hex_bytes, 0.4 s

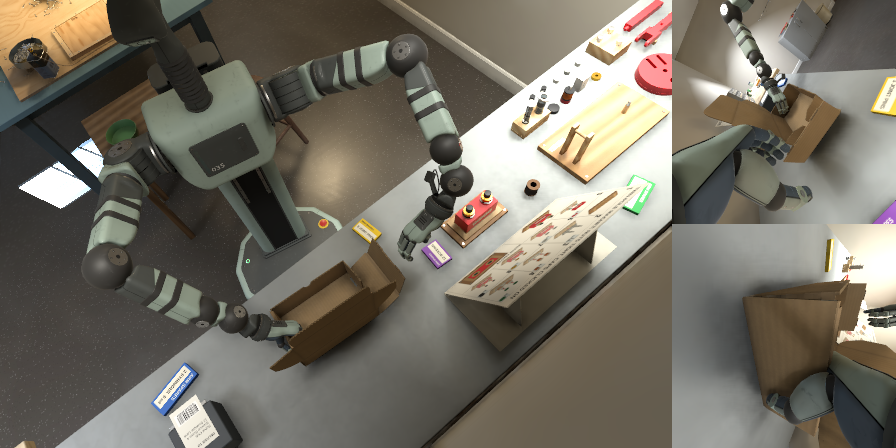R -268 1145 242, 26 76 -60, 84 13 53, 5, tips 13 29 103, 17 48 103, 4 46 105, -11 46 102. L 42 1021 457, -3 98 -19, 84 13 53, 48, tips 12 -9 104, 18 -69 105, 3 -70 105, -11 -70 102. Base. Camera 1170, -13 88 46, 99 15 0

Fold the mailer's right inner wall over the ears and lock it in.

800800800800800800FFF8008008008008008008008008008008008008AD7F5A7A8C680F7C465A800800800800800800800800800800800800800800800
